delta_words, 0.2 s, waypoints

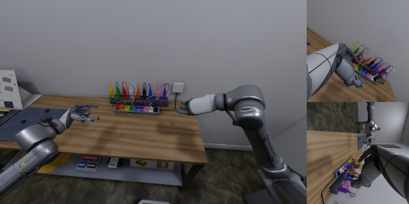R 156 381 374, -20 67 72, -96 0 -28, 46, tips 12 8 134, 16 94 135, 7 47 80, -10 43 71. L -296 423 391, 85 34 40, 42 -1 -91, 46, tips 12 -8 133, 16 -93 134, 7 -47 80, -11 -43 71. Base. Head 4 42. Camera 644, 0 67 74, 100 0 0

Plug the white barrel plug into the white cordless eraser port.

done
